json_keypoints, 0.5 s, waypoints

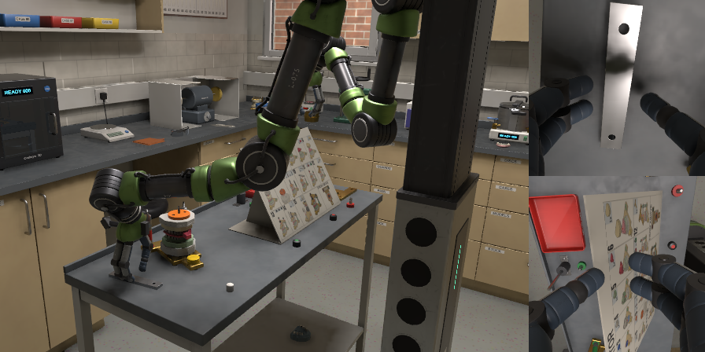R 426 -392 332, 0 0 -100, -100 -4 0, 20, tips 0 -19 145, 12 18 147, -12 18 147. L 487 348 29, 0 2 -100, 17 -99 -2, 39, tips 0 29 145, 12 -28 147, -12 -28 147. Base. Camera -330 1049 590, 52 -81 -29, -84 -55 2
{"right": {"points": [425.5, -391.6, 452.4, 446.1, -391.3, 332.5, 405.8, -392.9, 332.3], "thumb": [0.0, -19.2, 145.1], "index": [11.5, 18.2, 146.9], "middle": [-11.5, 18.1, 146.9]}, "left": {"points": [487.2, 345.4, 148.7, 491.8, 318.9, 28.0, 481.9, 377.4, 29.4], "thumb": [0.0, 28.7, 145.3], "index": [11.5, -27.9, 146.8], "middle": [-11.5, -27.7, 146.6]}, "base": [0.0, 0.0, 0.000]}

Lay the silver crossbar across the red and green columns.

{"right": {"points": [425.6, -391.6, 452.4, 446.2, -391.2, 332.5, 405.8, -392.9, 332.4], "thumb": [0.0, -19.0, 145.3], "index": [11.5, 17.8, 146.4], "middle": [-11.5, 18.0, 146.9]}, "left": {"points": [487.8, 345.4, 137.6, 490.2, 327.4, 17.2, 483.5, 368.9, 18.2], "thumb": [0.0, 19.3, 145.3], "index": [11.5, -18.7, 146.8], "middle": [-11.5, -18.5, 146.6]}, "base": [0.1, 0.2, 0.000]}
